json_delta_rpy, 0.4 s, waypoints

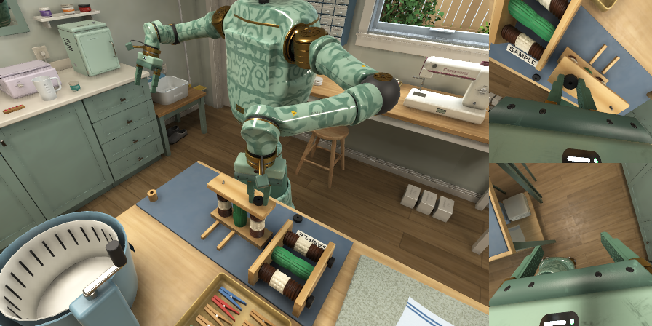R 434 -270 220, 43 8 -90, 19 -98 0, 110. L 419 466 163, 0 0 -100, 64 -77 0, 25. Base. Camera 728 828 650, -46 -64 -62, -81 59 0

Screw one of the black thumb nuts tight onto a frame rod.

{"right": {"position": {"x": 0.1, "y": -0.4, "z": 0.0}}, "left": {"position": {"x": -0.1, "y": -0.6, "z": -0.4}, "rotation": {"roll": 0.0, "pitch": 0.1, "yaw": -50.6}, "grip": 0.00}, "base": {"forward": -0.1, "left": 0.1, "turn_left": 0.0}}
